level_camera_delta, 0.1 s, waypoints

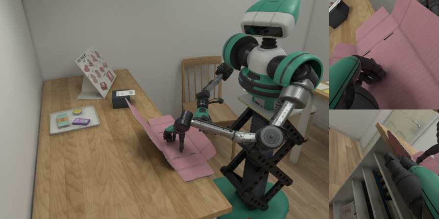R 194 783 1187, -5 93 -37, -14 -37 -92, 29, tips 55 104 74, 27 143 97, 4 154 102, -18 144 99, -39 119 90. L 41 737 1024, -2 100 1, 38 2 -92, 77, tips 15 0 124, 21 -92 125, 4 -92 125, -13 -93 122, -27 -94 107. Base. Camera 1605, -1 47 88, 100 2 0

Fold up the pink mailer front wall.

R485479491499500500499t500500500i500500500m500500501r500502498l498504493 L501508500501500500496t500496500i500500500m500500500r500500500 B500500500
